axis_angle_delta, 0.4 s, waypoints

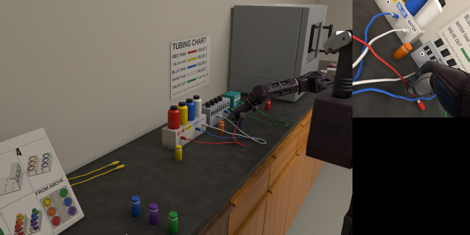R 560 -219 32, 5 -13 -99, 94 33 0, 0, tips 12 32 105, 13 46 106, 5 37 63, -8 34 55, -18 33 50. Base. Camera -245 1172 653, 62 -70 -35, -75 -66 1

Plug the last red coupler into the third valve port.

position: 0.0 0.3 0.2; gripper: 0.0; thumb: 0.1 1.3 -0.5; index: 0.3 -1.8 -0.6; middle: 0.0 0.0 -0.3; ring: 0.0 0.0 -0.3; little: 0.1 0.0 -0.1
base: 0.0 0.1 0.0
